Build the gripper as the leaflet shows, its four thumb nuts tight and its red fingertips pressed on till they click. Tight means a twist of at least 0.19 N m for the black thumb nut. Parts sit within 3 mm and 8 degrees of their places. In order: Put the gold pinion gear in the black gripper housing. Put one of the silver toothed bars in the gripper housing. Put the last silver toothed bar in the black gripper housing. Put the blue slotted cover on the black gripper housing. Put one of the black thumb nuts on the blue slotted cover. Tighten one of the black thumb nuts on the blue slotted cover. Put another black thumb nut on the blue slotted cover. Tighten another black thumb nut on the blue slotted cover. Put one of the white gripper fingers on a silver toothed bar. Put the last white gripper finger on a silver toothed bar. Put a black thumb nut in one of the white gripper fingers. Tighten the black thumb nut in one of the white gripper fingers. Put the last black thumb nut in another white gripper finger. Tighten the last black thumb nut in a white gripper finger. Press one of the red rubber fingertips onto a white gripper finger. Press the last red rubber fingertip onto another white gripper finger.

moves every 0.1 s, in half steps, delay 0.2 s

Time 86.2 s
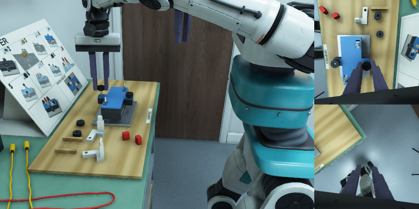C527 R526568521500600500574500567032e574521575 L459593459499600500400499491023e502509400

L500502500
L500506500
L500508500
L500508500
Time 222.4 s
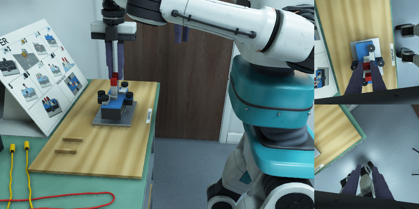C527 R526568521500600500574500567032e575521575 L470584463500600500600500493018e499516394

L500506500
L500512500
L500514500
L502514499
L503518501499500498500
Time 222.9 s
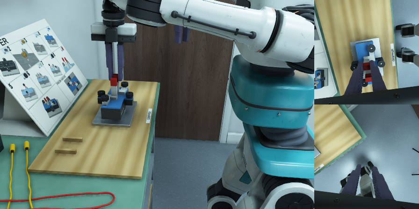C527 R526568521500600500574500567032e575521575 L470586463500600500600500493018e499517394

L503520501
hold
hold
L502512499
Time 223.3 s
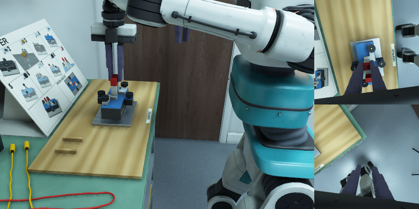C527 R526568521500600500574500567032e575521575 L470586463500600500600500493018e499517394

L503504498
L501498497
L499494496
hold
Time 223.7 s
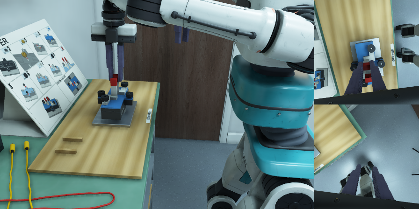C527 R526568521500600500574500567032e575521575 L470586463500600500600500493018e499517394

hold
L500498500500500500510
L500500500
hold
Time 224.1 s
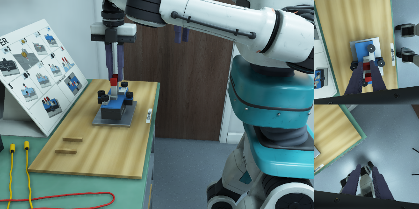C527 R526568521500600500574500567032e575521575 L470586463500600500600500493018e499517393

L500502500
hold
hold
hold
